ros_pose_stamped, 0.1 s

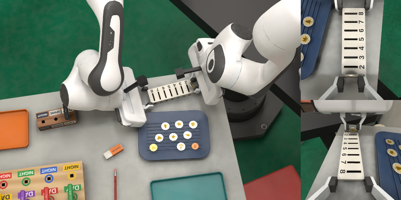R 539 24 22, -76 38 -53, 44 90 0, 49. L 396 101 37, 39 -19 -90, -44 -90 0, 25. Camera 938 588 1465, -25 -34 -90, -75 66 -4
right_pose: {position: {x: 0.5387, y: 0.0242, z: 0.0224}, orientation: {x: -0.197, y: -0.852, z: -0.112, w: 0.472}}
right_gripper: {position: 0.0493}
left_pose: {position: {x: 0.3965, y: 0.1014, z: 0.0370}, orientation: {x: 0.949, y: -0.222, z: 0.217, w: 0.050}}
left_gripper: {position: 0.0248}

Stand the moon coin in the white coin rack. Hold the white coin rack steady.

right_pose: {position: {x: 0.5388, y: 0.0239, z: 0.0214}, orientation: {x: -0.197, y: -0.852, z: -0.112, w: 0.472}}
right_gripper: {position: 0.0413}
left_pose: {position: {x: 0.3933, y: 0.1023, z: 0.0374}, orientation: {x: 0.957, y: -0.224, z: 0.181, w: 0.043}}
left_gripper: {position: 0.0199}
